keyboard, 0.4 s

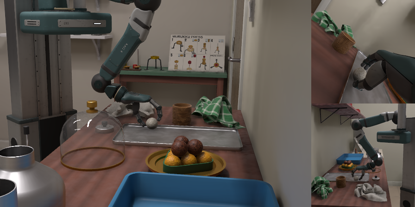R -13 381 1412, 42 91 -8, 89 -42 -16, 51, tips 15 14 124, 21 80 125, 4 80 125. Camera 419, 0 22 98, 100 -1 0

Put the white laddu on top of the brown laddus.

> x10 thumb 0 5 0 index 0 -4 0 middle 0 -5 0
